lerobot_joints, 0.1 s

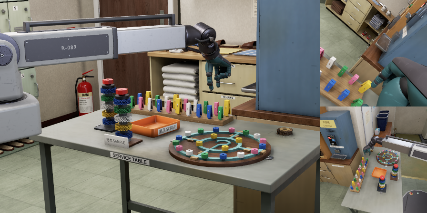R joints 7 89 238 16 -56 -28, 865 -35 153, 0 0 -100, 96 28 0, 20, tips 15 19 122, 15 71 123, 6 36 87, -9 31 79, -18 33 70. Torso joints 666. Base. Camera -477 -1365 542, 61 75 -24, 77 -63 -3
{"j1.pos": 6.5, "j2.pos": 89.0, "j3.pos": 238.0, "j4.pos": 16.4, "j5.pos": -55.5, "j6.pos": -27.7, "grip.pos": 21, "thumb_x.pos": 15.0, "thumb_y.pos": 18.9, "thumb_z.pos": 122.2, "index_x.pos": 15.2, "index_y.pos": 71.1, "index_z.pos": 123.2, "middle_x.pos": 6.0, "middle_y.pos": 36.5, "middle_z.pos": 86.8, "ring_x.pos": -8.7, "ring_y.pos": 31.5, "ring_z.pos": 78.9, "little_x.pos": -17.9, "little_y.pos": 32.5, "little_z.pos": 70.4, "t1.pos": 665.8, "forward.pos": 0.0, "left.pos": 0.0, "turn_left.pos": 0.0}

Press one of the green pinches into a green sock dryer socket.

{"j1.pos": 7.3, "j2.pos": 87.1, "j3.pos": 250.6, "j4.pos": 18.0, "j5.pos": -54.1, "j6.pos": -30.4, "grip.pos": 13, "thumb_x.pos": 15.0, "thumb_y.pos": 25.9, "thumb_z.pos": 122.2, "index_x.pos": 15.2, "index_y.pos": 66.9, "index_z.pos": 123.1, "middle_x.pos": 6.5, "middle_y.pos": 36.8, "middle_z.pos": 86.8, "ring_x.pos": -8.7, "ring_y.pos": 31.2, "ring_z.pos": 78.1, "little_x.pos": -17.7, "little_y.pos": 32.6, "little_z.pos": 70.7, "t1.pos": 665.9, "forward.pos": 0.0, "left.pos": 0.0, "turn_left.pos": 0.0}
